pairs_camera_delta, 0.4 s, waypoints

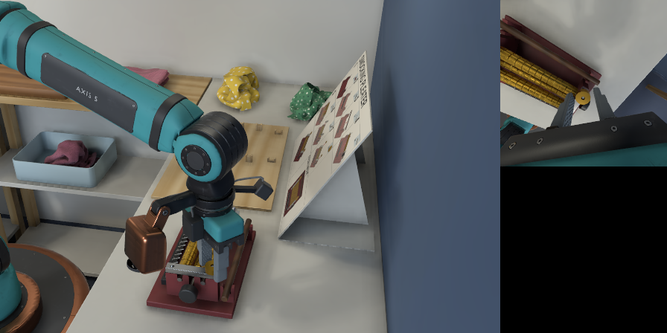R -61 163 883, -3 86 52, 57 44 -70, 36. Camera 688, 2 -85 -52

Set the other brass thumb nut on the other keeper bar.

position x=+0 y=-7 z=-3 rotation rx=+0.0 ry=+0.3 rz=-0.2
